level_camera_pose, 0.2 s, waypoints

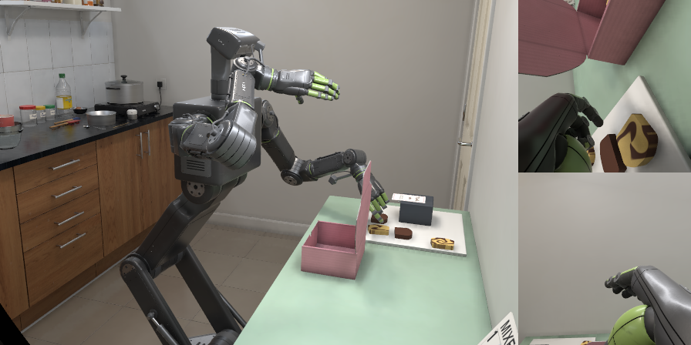R 165 170 1415, 64 57 52, 76 -37 -53, 96, tips 15 -12 123, 21 106 124, 4 106 125, -13 107 122, -28 104 102. L 417 596 1602, 54 84 -10, 16 2 99, 44, tips 15 -7 119, 15 -87 120, 6 -44 74, -10 -40 66, -22 -39 59. Base. Camera 662, 0 27 96, 100 -2 0
R541542604564557552576463447096t500500500i500500500m500500500r500500500l500500500 L604649651554584490516502599044t500500500i500500500m500500500r500500500l500500500 B500500500

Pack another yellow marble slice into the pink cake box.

hold
